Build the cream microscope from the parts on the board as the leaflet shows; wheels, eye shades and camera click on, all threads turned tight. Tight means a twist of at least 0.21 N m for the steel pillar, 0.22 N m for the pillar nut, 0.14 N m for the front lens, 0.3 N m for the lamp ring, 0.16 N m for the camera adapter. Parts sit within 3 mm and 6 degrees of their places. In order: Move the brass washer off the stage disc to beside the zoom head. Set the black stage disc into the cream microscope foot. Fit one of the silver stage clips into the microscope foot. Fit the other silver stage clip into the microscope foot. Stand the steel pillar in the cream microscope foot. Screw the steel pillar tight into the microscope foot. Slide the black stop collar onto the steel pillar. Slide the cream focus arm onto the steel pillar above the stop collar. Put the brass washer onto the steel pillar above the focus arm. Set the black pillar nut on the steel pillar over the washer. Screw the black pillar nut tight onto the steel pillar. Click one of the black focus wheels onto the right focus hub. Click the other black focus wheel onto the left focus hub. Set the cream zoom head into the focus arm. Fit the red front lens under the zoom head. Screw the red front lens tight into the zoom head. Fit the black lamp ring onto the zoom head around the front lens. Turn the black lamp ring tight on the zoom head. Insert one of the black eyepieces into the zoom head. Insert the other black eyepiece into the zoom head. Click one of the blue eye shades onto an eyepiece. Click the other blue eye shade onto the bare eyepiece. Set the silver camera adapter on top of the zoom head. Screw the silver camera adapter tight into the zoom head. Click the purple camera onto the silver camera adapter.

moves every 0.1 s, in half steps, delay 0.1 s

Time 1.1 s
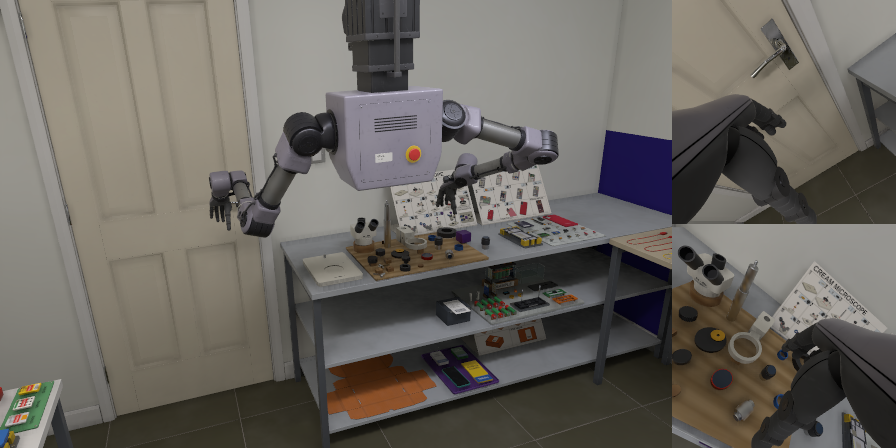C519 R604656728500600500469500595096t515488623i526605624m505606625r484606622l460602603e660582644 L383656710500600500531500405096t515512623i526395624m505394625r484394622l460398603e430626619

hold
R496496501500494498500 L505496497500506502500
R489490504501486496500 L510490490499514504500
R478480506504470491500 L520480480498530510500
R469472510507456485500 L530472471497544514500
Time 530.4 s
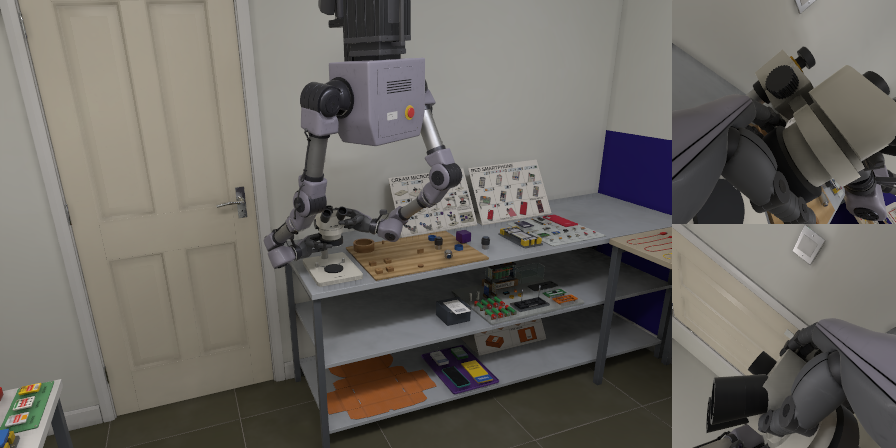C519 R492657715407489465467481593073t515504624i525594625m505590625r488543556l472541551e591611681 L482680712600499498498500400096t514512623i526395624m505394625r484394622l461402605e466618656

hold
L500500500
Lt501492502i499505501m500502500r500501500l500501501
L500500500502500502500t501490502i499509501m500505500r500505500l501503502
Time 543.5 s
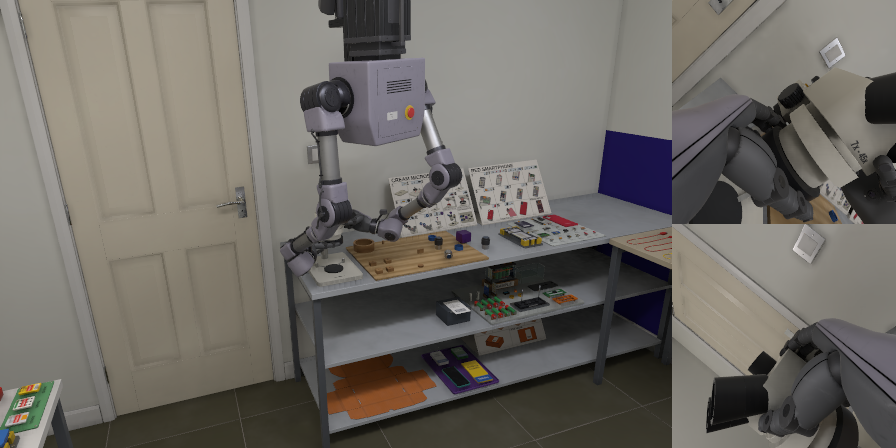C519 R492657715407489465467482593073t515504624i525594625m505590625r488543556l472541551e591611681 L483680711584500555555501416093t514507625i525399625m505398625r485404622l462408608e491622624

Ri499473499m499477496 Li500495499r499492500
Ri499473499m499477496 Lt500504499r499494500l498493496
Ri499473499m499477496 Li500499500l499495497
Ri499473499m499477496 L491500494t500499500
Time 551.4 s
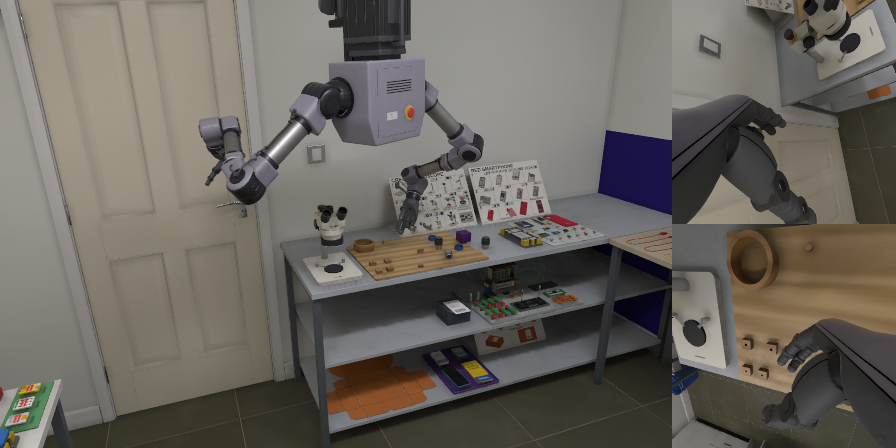C519 R561678744467530411500595532053t515513625i524580626m505581625r489540566l473538560e625596727 L388609685458591507440478424096t515512623i526394624m505394625r484394622l460398603e428591601

R553514519520514439500
R554514517526518444500
R554516517531522449500
R556516513534528452500
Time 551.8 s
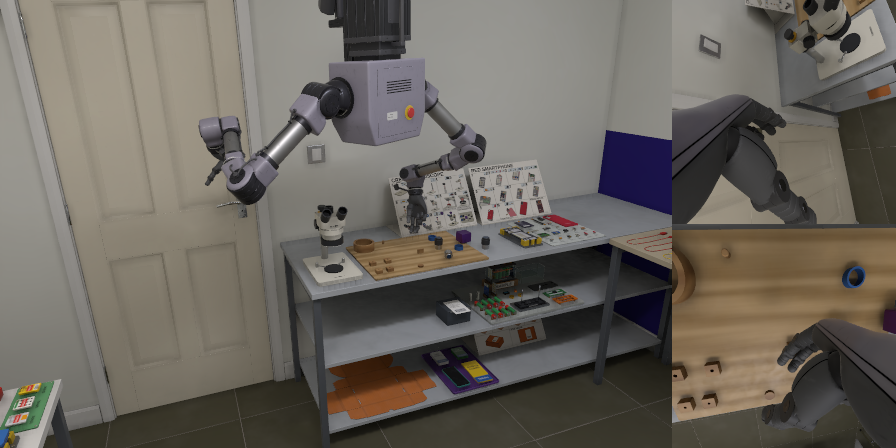C519 R573683750474560424543577546053t515513625i524580626m505581625r489540566l473538560e626596721 L388609685458591507440478424096t515512623i526394624m505394625r484394622l460398603e428591601

R556516513536530454500
R556516513537532457500
R555518513540534461500
R557520511544536464500
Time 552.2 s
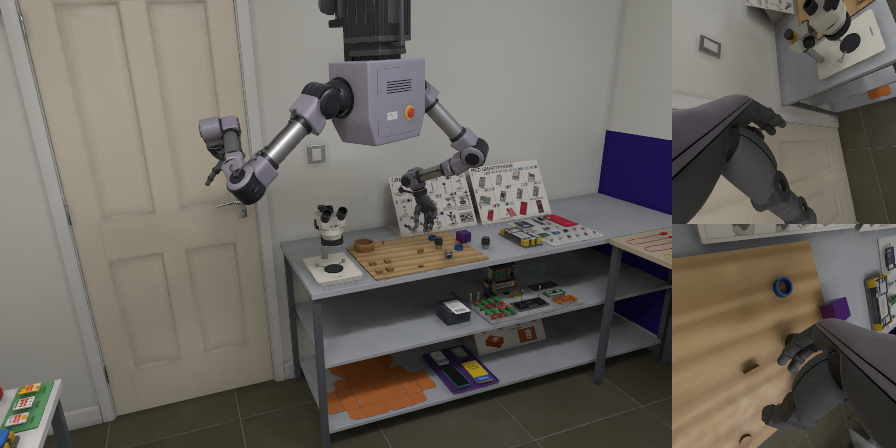C519 R586687755482586451575544549053t515513625i524581626m505581625r489540566l473538560e624598709 L388609685458591507440478424096t515512623i526394624m505394625r484394622l460398603e428591601

R557520511545534468500
R555520513547532471500
R555522511546532475500
R542518506537524481500
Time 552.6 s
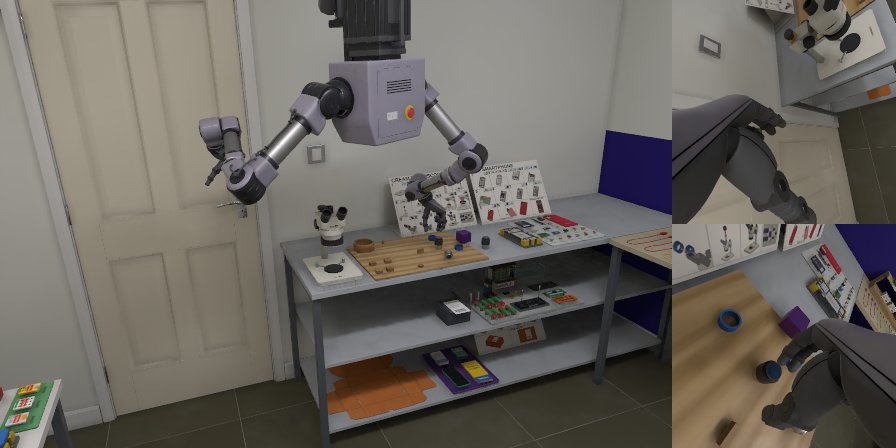C519 R599691761495599487592510537053t515513625i524581626m505581625r489540566l473538560e619601698 L388609685458591507440478424096t515512623i526394624m505394625r484394622l460398603e428591601

R528512504525516487500
R514508501513508495500 L500500500
R504504499504502499500
hold
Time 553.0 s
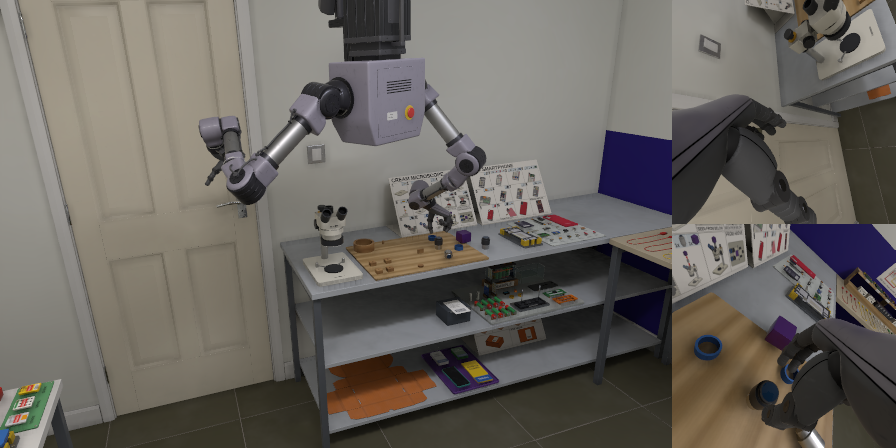C519 R603692762500600500595500531053t515513625i524581626m505581625r489540566l473538560e617602696 L388609685458591507440478424096t515512623i526394624m505394625r484394622l460398603e428591601

hold
hold
R500516500
R500530500
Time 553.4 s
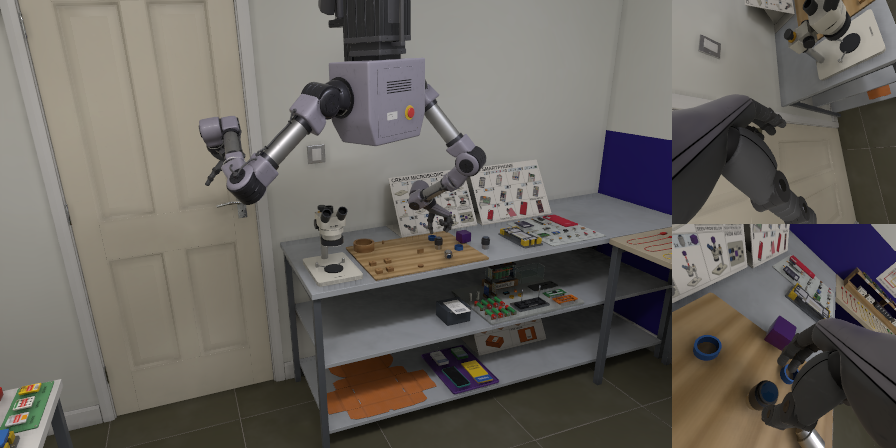C519 R603694762500600500595500531053t515513625i524581626m505581625r489540566l473538560e616603696 L388609685458591507440478424096t515512623i526394624m505394625r484394622l460398603e428591601

R498538500
R498538498
R498534500
R500526500
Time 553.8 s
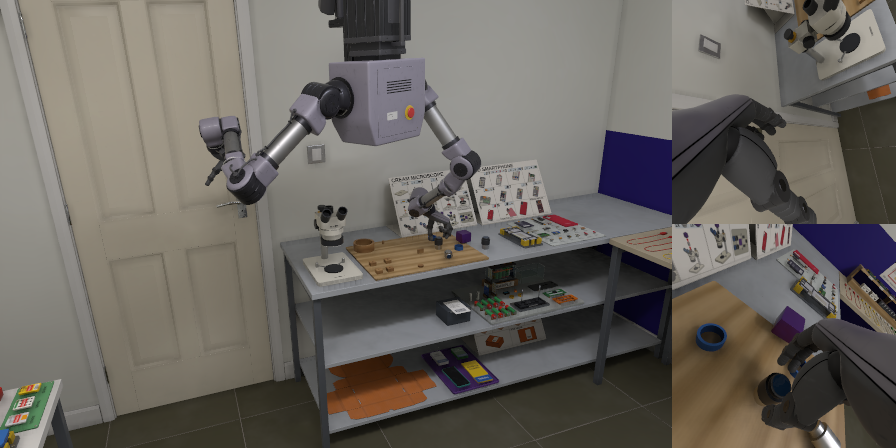C519 R602702762500600499595500531053t515513625i524581626m505581625r489540566l473538560e611606696 L388609685458591506440477424096t515512623i526394624m505394625r484394622l460398603e428591601

R500516500
hold
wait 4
R502500500
hold
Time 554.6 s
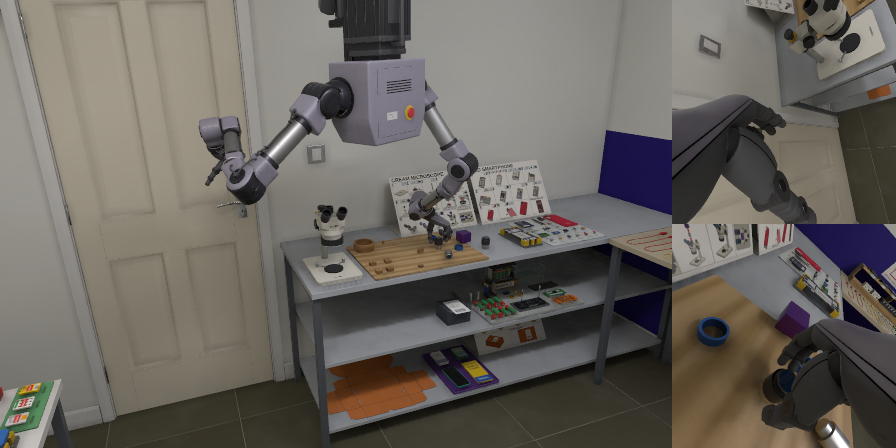C519 R602704762500600500595500531053t515513625i524581626m505581625r489540566l473538560e610607697 L388609685458591507440478424096t515512623i526394624m505394625r484394622l460398603e428591601

R502500500
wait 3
Rt500503500i500498500m500497500
Rt500506500i500495500m500495500
Rm500495500
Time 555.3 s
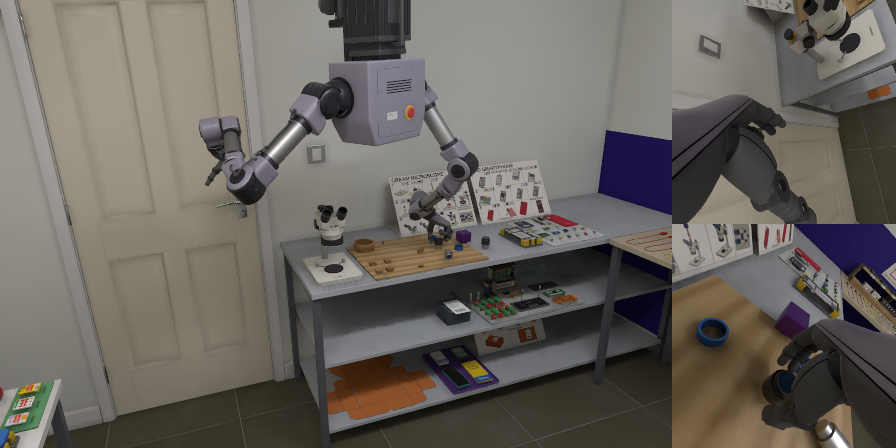C519 R603704762500600500595500531049t515515625i523579626m505578625r489540566l473538560e610607697 L388609685458591507440478424096t515512623i526394624m505394625r484394622l460398603e428591601

Rt500505500i500495500m500495500
Rt500504500i499494500m500495500
Rt500505500i499494500m500495500
Rt500505500i499494500m500495500
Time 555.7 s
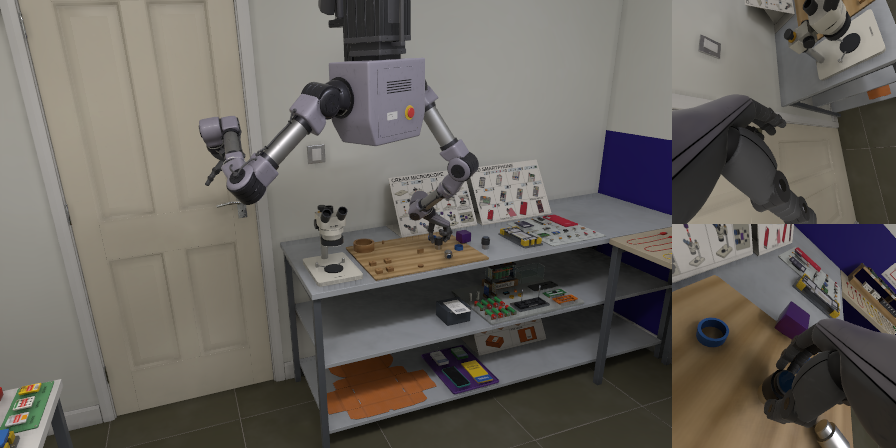C519 R603704762500600500595500531036t515521625i523572626m505572625r489540566l473538560e610607697 L388609685458591507440478424096t515512623i526394624m505394625r484394622l460398603e428591601

Rt500505500i499494500m500495500
Rt500501500i499494500m500495500
Rt500508498i500496499m500497499r500500499l500500499
Rt501520494i499492497m500493497r500500497l500500497
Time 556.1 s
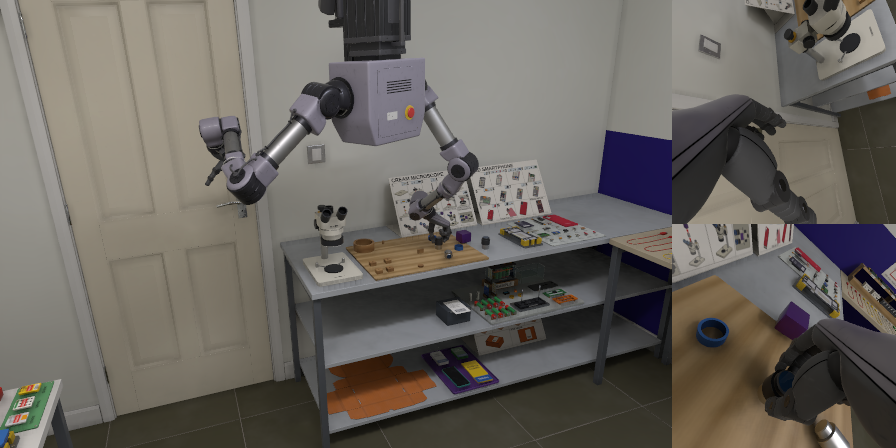C519 R603704762500600500595500531032t515521625i522567626m505569626r489540566l473538560e610607697 L388609685458591507440478424096t515512623i526394624m505394625r484394622l460398603e428591601

Rt503531490i499488496m500489495
Ri499486496m500487495r500500497
Ri499484496m500486495r500500497l500500498
Rl500500498
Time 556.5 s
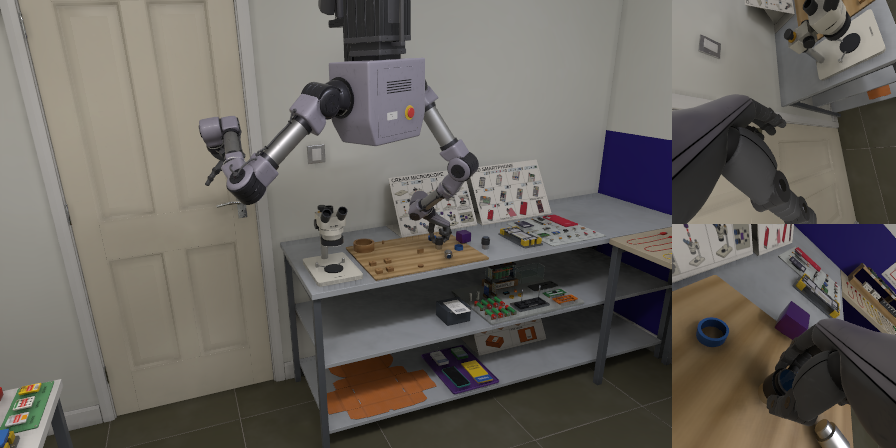C519 R603704762500600500595500531029t515525624i522568626m505569625r489540562l473538557e610607697 L388609685458591507440478424096t515512623i526394624m505394625r484394622l460398603e428591601

Rr500500497l500500498
Ri499485495r500500497l500500498
R500496500
R500482500r500501497l500501498
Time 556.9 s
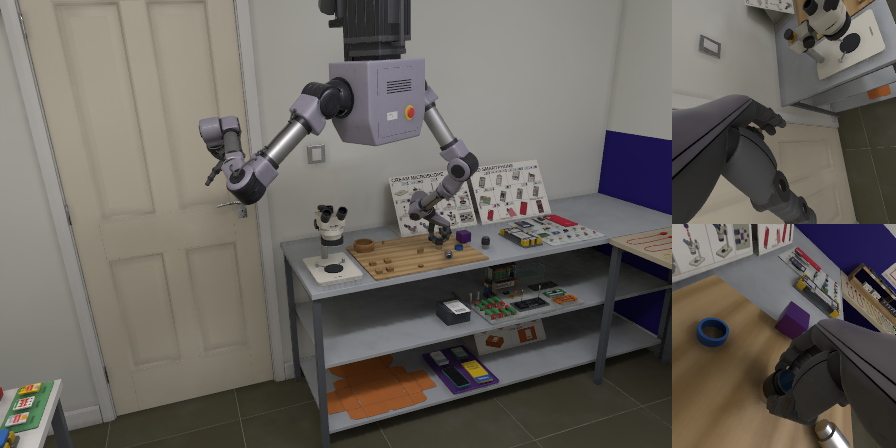C519 R603704762500600500595500531029t515525624i522568625m505569625r489540559l473538554e611607697 L388609685458591507440478424096t515512623i526394624m505394625r484394622l460398603e428591601

R500468500
R500462500
R500462500r500501499l500501498
R502476500
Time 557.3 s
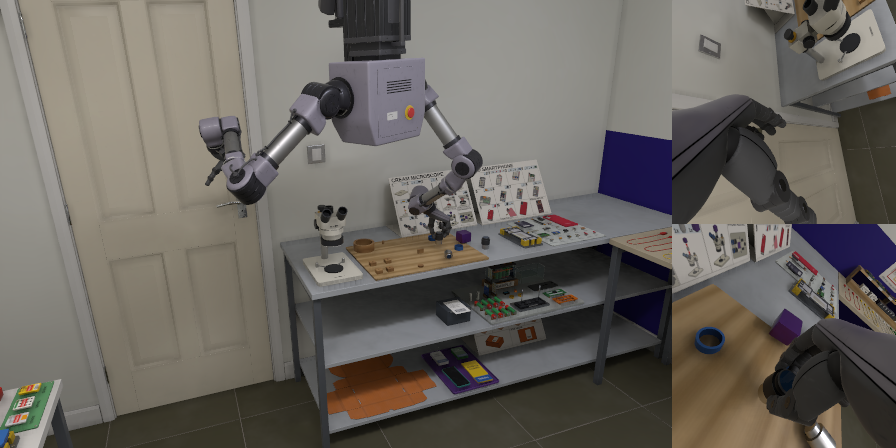C519 R603696762500600500595500531029t515525624i522568625m505569625r488541557l473539553e615603696 L388609685458591507440478424096t515512623i526394624m505394625r484394622l460398603e428591601

hold
Rr500501499l500501499
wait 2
B499503500
B497510500
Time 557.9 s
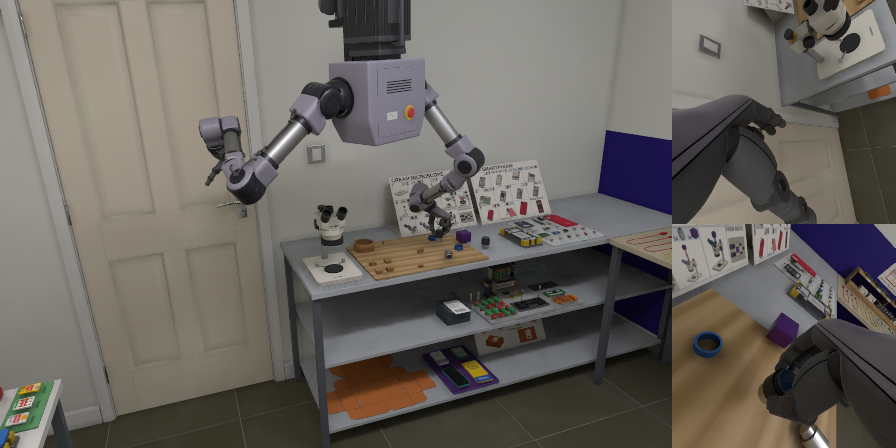C519 R603695762500600500595500531029t515525624i522568625m505569625r488543555l472540551e616603695 L388609685458591507440478424096t515512623i526394624m505394625r484394622l460398603e428591601

R498500498 B494518500
B491526500
B489534501
B487541501
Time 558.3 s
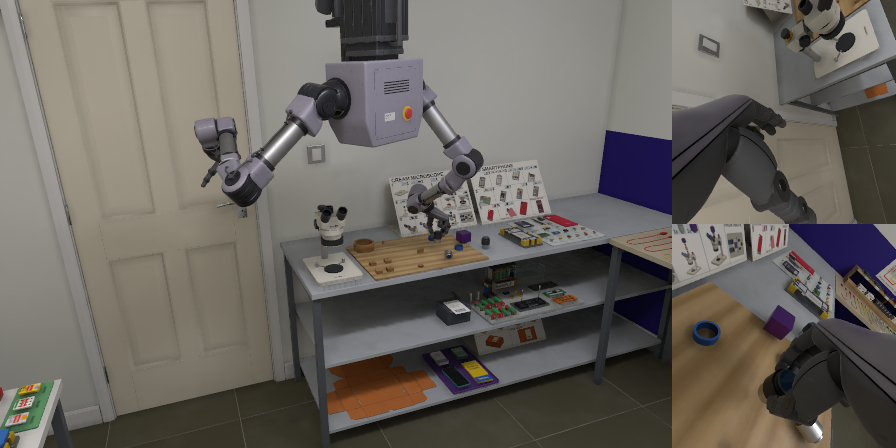C519 R599695754500600499595500531029t515525624i522568625m505569625r488543555l472540551e610603686 L384609676458591507440478424096t515512623i526394624m505394625r484394622l460398603e423591591

B484548501
B482553500
B481557500
B480560501
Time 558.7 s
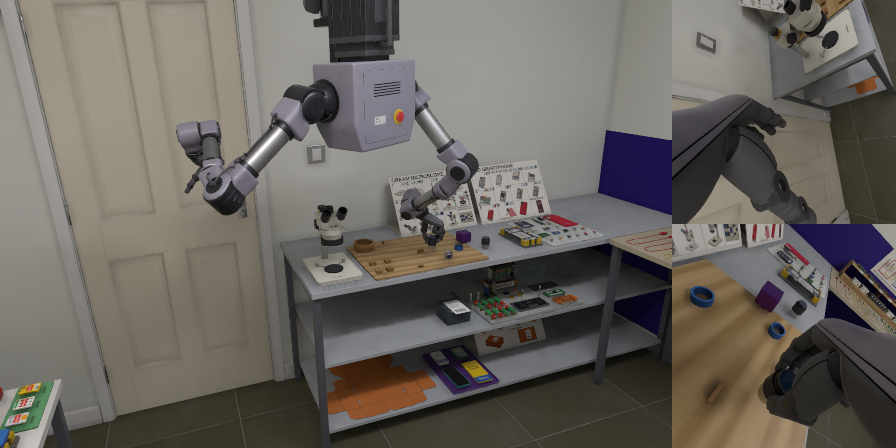C519 R588695733500600499595501531029t515525624i522568625m505569625r488543555l472540551e600603664 L374609656458591506440477423096t515512623i526394624m505394625r484394622l460398603e412591569

B479564501
B479565501
B478566501
B478565501
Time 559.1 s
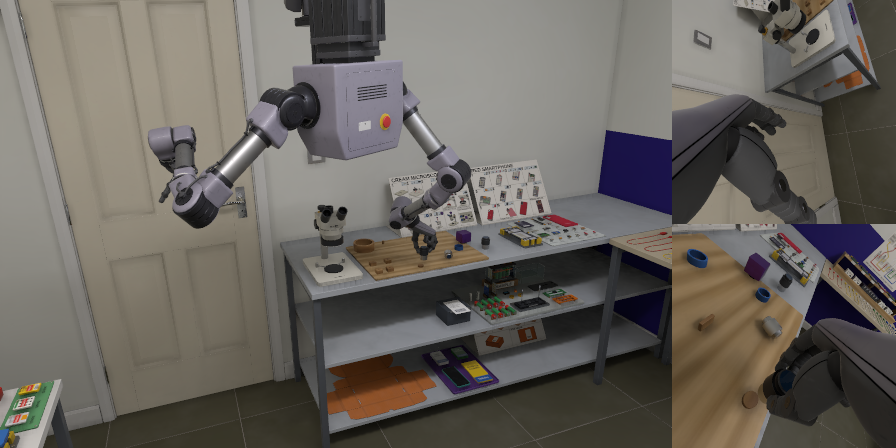C519 R574695707500600499595501532029t515525624i522568625m505569625r488543555l472540551e586603638 L360609629458591506440477423096t515512623i526394624m505394625r484394622l460398603e399591542

B479565501
B480563501
B480560500
B482554500
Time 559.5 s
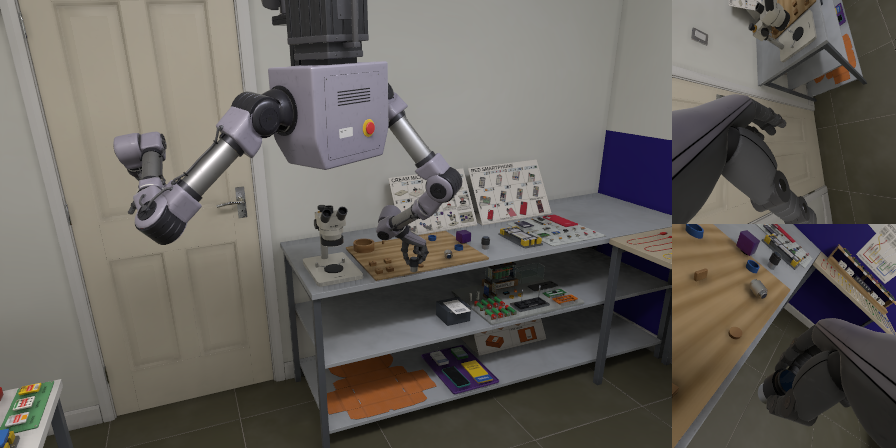C519 R561695681500600499595501532029t515525624i522568625m505569625r488543555l472540551e573603612 L347609602458591506440478423096t515512623i526394624m505394625r484394622l460398603e386591516

B484548501
Rt504529491 B486543501
B488536500
B490529500
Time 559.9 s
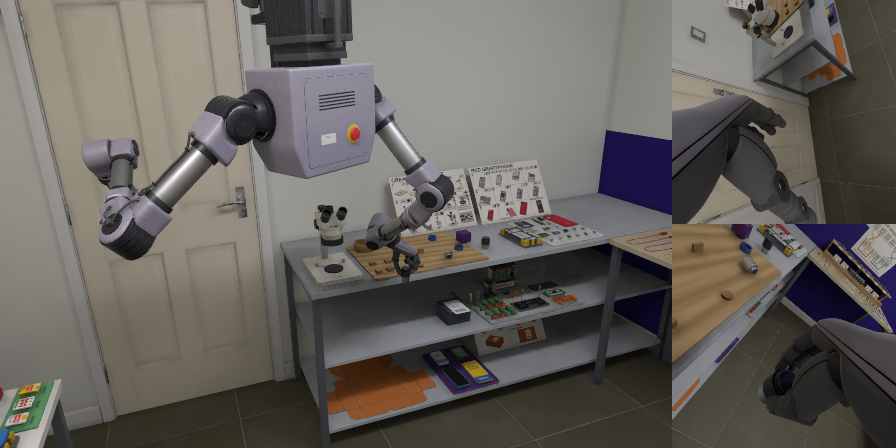C519 R551695661500600499595500532029t515525624i522568625m505569625r488543555l472540551e564603594 L337609582458591506440477423096t515512623i526394624m505394625r484394622l460398603e377591498

B493521500
B496513500
hold
hold
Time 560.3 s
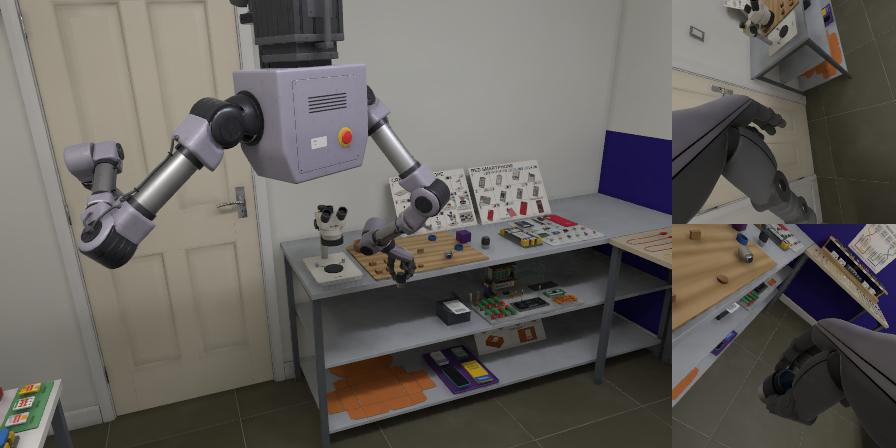C519 R547695654500600500595500532029t515525624i522568625m505569625r488543555l472540551e561603588 L333609575458591506440478423096t515512623i526394624m505394625r484394622l460398603e374591491

hold
R488482508506498501500
R474462517514498503500
R457438530522496504500
